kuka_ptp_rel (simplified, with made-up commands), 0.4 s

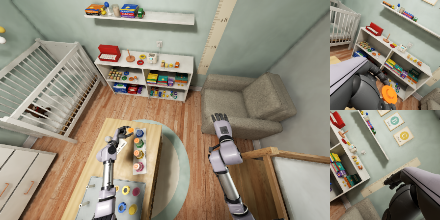R joints -25 12 128 -25 -43 16, 408 -369 1163, 42 -38 -82, 89 2 45, 96, tips 15 -12 123, 26 105 124, 5 106 125, -16 106 122, -40 102 103. L joints 0 8 90 51 -38 26, 531 192 1013, 29 -83 -48, -91 -39 12, 21, tips 14 -21 124, 23 -70 126, 5 -44 70, -11 -41 62, -27 -38 56. Torso joints 784. Base. Camera 224 -13 1800, 48 -9 -87, -19 -98 0

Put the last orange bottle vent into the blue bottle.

R: PTP_REL {A1 -0.08, A2 0.01, A3 0.02, A4 -0.03, A5 0.03, A6 0.04}
L: PTP_REL {A1 5.76, A2 -0.95, A3 -8.03, A4 10.23, A5 0.36, A6 -7.07}
L: GRIP(6.0)
